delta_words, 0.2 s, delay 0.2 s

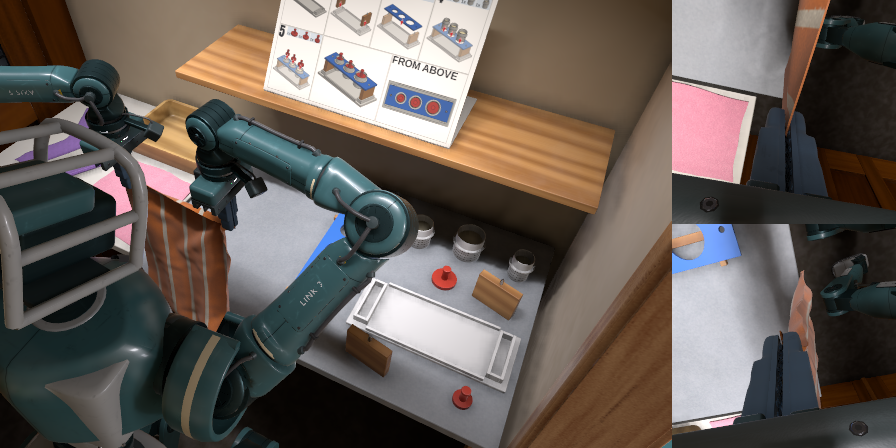R -172 688 638, 0 100 -1, -44 -1 -90, 2. L -377 688 741, -1 100 -1, -45 -1 -89, 2. Base. Camera 1012, 2 73 68, 100 -3 0

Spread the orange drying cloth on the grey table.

R right 31 down 59 away 63 tipaway 0 close 1 L right 31 down 59 away 62 tipaway 0 close 2 B500500500
